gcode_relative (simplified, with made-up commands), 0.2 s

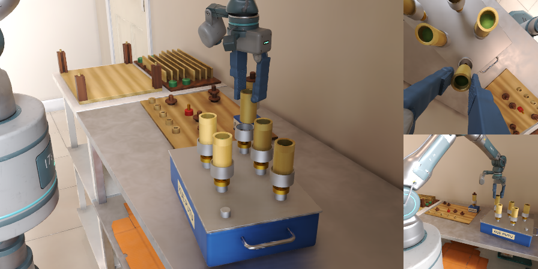R 640 -110 226, 1 1 -100, -64 77 0, 35. Base. Camera 456 -1042 572, 9 90 -43, 99 -10 -1

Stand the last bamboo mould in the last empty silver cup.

G91 G1 X-6.2 Y-5.0 Z-6.5 A0.0 B0.0 C0.0 S0.9
